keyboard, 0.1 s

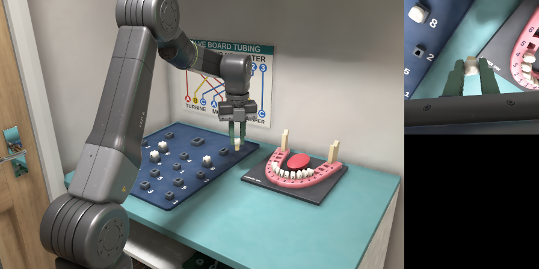R 90 473 1042, 0 100 -1, 100 0 7, 20. Base. Camera 595, -1 40 92, 100 4 0

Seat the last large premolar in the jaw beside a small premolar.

> d26 f1 e5 x20
